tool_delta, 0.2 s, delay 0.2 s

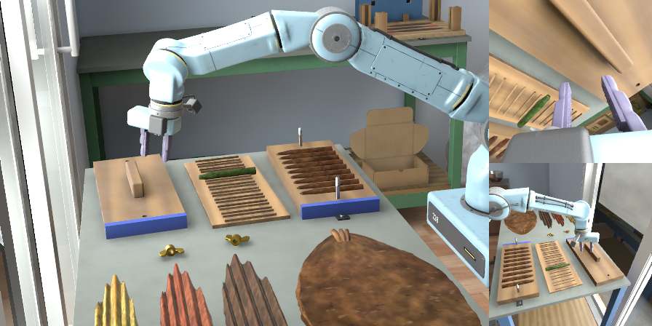R -193 544 1580, -14 99 6, -91 -16 38, 37. Camera 627, -2 34 94, 100 5 0

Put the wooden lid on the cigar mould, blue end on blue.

R531528508497512436500
